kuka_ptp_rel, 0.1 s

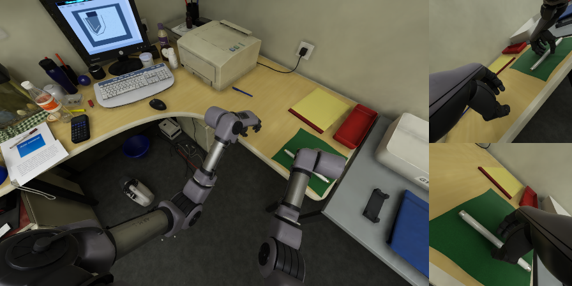R joints 39 -15 64 -21 -68 14, 686 -147 22, 0 0 -100, 99 -12 0, 33, tips 15 23 124, 23 70 125, 5 70 125, -13 70 122, -33 71 110. L joints 30 -10 96 16 -78 -26, 647 128 102, 25 -15 -95, -82 50 -30, 32, tips 15 -23 124, 23 -70 125, 5 -70 125, -13 -71 122, -33 -71 109. Torso joints 388. Base. Camera 217 37 676, 44 29 -85, 55 -84 0

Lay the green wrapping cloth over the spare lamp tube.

R: PTP_REL {A1 -0.21, A2 -0.10, A3 2.09, A4 0.88, A5 -1.06, A6 -1.90}
R: GRIP(32.4)
L: PTP_REL {A1 -0.04, A2 -0.01, A3 0.06, A4 -0.01, A5 -0.03, A6 0.00}
L: GRIP(32.1)
